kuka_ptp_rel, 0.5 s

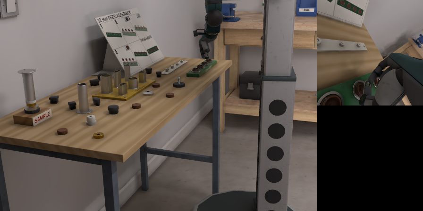R joints 69 75 120 -52 0, 213 -365 43, 0 0 -100, 36 -93 0, 6, tips 18 31 107, 18 61 108, 7 45 64. Torso joints 889. Base. Camera 8 1684 504, 20 -93 -32, -98 -20 -4

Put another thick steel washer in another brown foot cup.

PTP_REL {A1 0.08, A2 2.65, A3 -1.87, A4 -0.79, A5 -0.06}
GRIP(0.0)
SET_thumb({thumb_x -0.6, thumb_y -1.0, thumb_z -0.6})
